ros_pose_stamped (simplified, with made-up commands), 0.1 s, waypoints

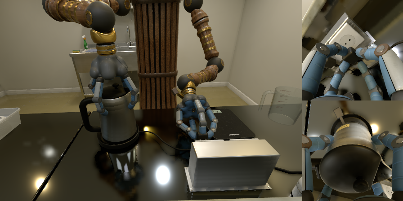R 772 -198 166, 0 0 -100, 35 94 -1, 114, tips 0 -69 178, 69 1 178, 0 64 179, -67 0 178. L 867 107 77, 95 0 -32, 0 -100 -1, 29, tips 0 24 177, 28 0 177, 0 -24 178, -32 0 179. Camera 1273 -55 431, -89 -1 -47, 1 100 -4
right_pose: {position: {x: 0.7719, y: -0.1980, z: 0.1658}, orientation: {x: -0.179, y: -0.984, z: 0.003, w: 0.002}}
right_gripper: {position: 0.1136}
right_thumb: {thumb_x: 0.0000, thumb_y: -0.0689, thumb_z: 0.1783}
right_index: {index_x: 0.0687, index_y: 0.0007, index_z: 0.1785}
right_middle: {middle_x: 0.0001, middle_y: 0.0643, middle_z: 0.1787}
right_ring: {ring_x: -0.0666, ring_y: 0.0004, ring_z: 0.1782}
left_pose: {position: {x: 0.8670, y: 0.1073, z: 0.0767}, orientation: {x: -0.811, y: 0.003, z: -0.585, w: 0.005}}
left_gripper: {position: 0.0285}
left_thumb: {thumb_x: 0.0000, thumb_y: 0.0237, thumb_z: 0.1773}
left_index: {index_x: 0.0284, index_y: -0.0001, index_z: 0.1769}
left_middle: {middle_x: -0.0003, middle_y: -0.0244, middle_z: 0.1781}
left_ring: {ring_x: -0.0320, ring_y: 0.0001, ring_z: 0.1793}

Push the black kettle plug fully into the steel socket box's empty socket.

right_pose: {position: {x: 0.7709, y: -0.1973, z: 0.1667}, orientation: {x: -0.178, y: -0.984, z: 0.000, w: -0.001}}
right_gripper: {position: 0.0993}
right_thumb: {thumb_x: 0.0000, thumb_y: -0.0246, thumb_z: 0.1649}
right_index: {index_x: 0.0088, index_y: -0.0009, index_z: 0.1555}
right_middle: {middle_x: 0.0001, middle_y: 0.0057, middle_z: 0.1531}
right_ring: {ring_x: -0.0073, ring_y: 0.0000, ring_z: 0.1543}
left_pose: {position: {x: 0.8740, y: 0.1068, z: 0.0773}, orientation: {x: -0.812, y: 0.007, z: -0.584, w: 0.008}}
left_gripper: {position: 0.0142}
left_thumb: {thumb_x: -0.0020, thumb_y: -0.0102, thumb_z: 0.1544}
left_index: {index_x: -0.0176, index_y: 0.0019, index_z: 0.1449}
left_middle: {middle_x: -0.0006, middle_y: 0.0246, middle_z: 0.1371}
left_ring: {ring_x: 0.0259, ring_y: -0.0019, ring_z: 0.1283}
